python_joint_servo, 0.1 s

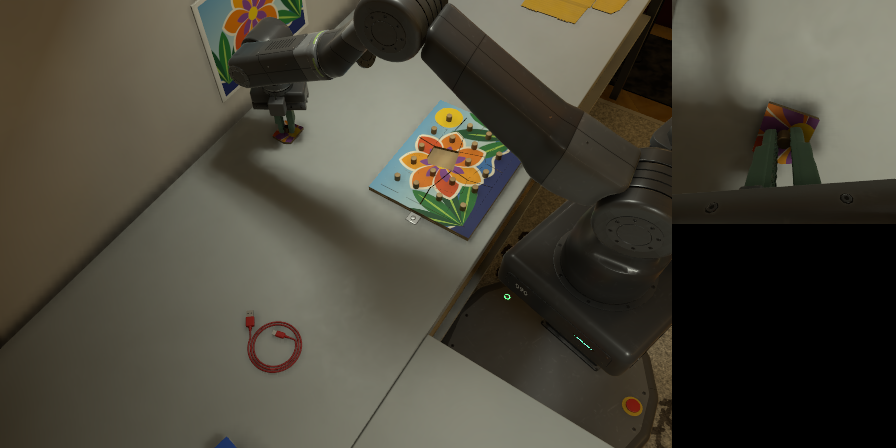R joints 69 69 47 0 64 66, 240 -668 23, 0 0 -100, -71 71 0, 11. Torso joints 468. Base. Camera 653 114 937, -30 -47 -83, -77 63 -8
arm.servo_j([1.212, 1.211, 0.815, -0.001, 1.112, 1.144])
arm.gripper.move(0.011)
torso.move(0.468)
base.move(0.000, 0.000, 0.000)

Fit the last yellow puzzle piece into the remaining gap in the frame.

arm.servo_j([1.212, 1.203, 0.816, -0.001, 1.118, 1.144])
arm.gripper.move(0.000)
